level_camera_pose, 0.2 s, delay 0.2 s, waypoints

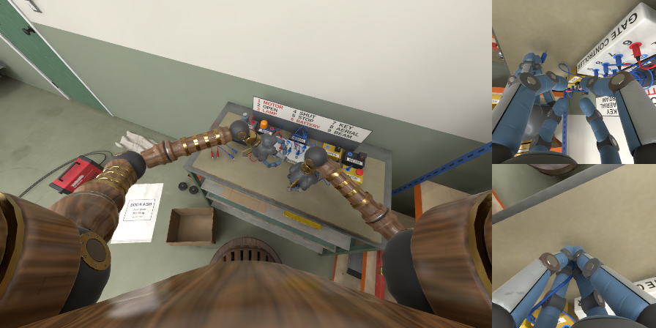R 258 841 353, -1 100 0, 0 0 100, 0, tips 0 -11 184, 9 -2 183, 0 7 182, -9 -2 183. L 172 737 460, 70 71 0, -51 50 71, 34, tips 0 27 179, 27 0 179, 0 -27 179, -27 0 179. Base. Head 0 60. Camera 919, 0 87 50, 100 0 0
R564710338499600500500500600000t500500500i500500500m500500500r500500500 L543684365570571500449550571034t500500500i500500500m500500500r500500500 B500500500 E500500

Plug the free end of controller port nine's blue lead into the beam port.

R565713337499600500500500600000t500533480i457502471m500459473r543502471 L543684365569572500449549571034m500499500 E501500
